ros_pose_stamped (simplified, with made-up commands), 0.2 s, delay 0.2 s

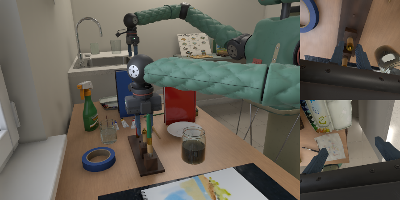R 659 -556 267, 0 0 -100, 0 -100 0, 110. L 860 161 109, 0 0 -100, -99 14 0, 28. Base. Camera 1076 780 439, -34 -88 -32, -93 38 -4
right_pose: {position: {x: 0.6594, y: -0.5555, z: 0.2675}, orientation: {x: -1.000, y: 0.000, z: 0.001, w: 0.001}}
right_gripper: {position: 0.1100}
left_pose: {position: {x: 0.8598, y: 0.1614, z: 0.1093}, orientation: {x: 0.656, y: -0.755, z: 0.001, w: 0.000}}
left_gripper: {position: 0.0277}
base: {forward: 0.0000, left: 0.0000, turn_left: 0.000}

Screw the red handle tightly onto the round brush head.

right_pose: {position: {x: 0.6590, y: -0.5554, z: 0.2679}, orientation: {x: -1.000, y: 0.000, z: 0.001, w: 0.000}}
left_pose: {position: {x: 0.8597, y: 0.1604, z: 0.1362}, orientation: {x: 0.656, y: -0.755, z: 0.002, w: 0.000}}
base: {forward: 0.0000, left: 0.0000, turn_left: 0.001}
